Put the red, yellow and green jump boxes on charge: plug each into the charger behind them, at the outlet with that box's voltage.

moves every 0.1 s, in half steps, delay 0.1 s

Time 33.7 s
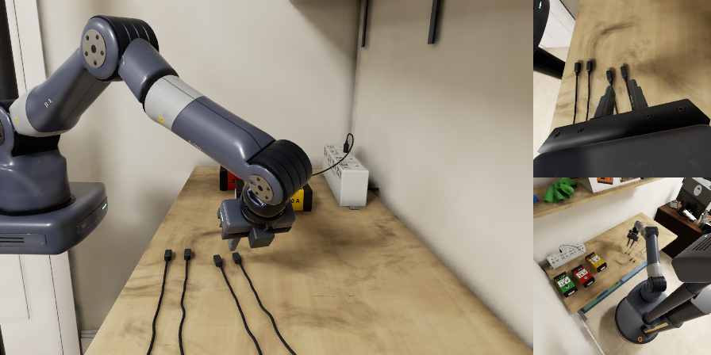C516 R488579425476574562594501535029e438498428

hold
R496498503
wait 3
R498502502
R497506507
R496510515
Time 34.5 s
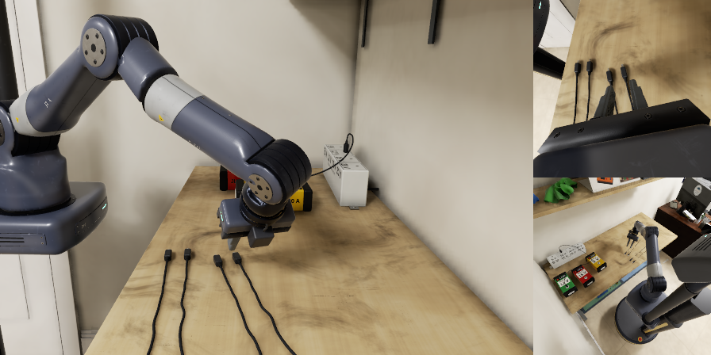C516 R488579426476575562594501535029e438498428

R495514521
R492522528500500498500
R489528532
R489532534
R489534532502502500500
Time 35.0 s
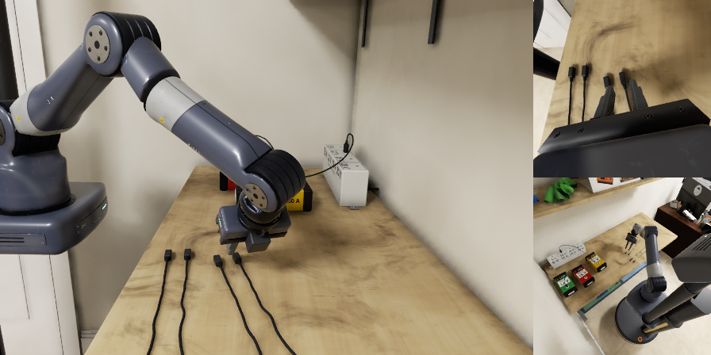C516 R487585431477575562594500535029e439496431

R490530524
R493524517
R496516511
R497508507
R496504503
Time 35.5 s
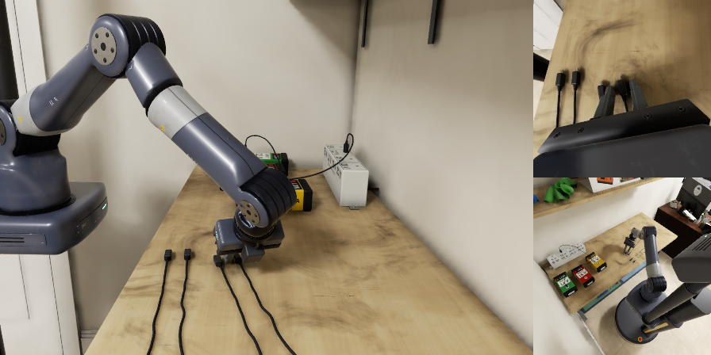C516 R485592437477574563594500534029e440497432

hold
R496504503500498500471
hold
hold
hold
hold
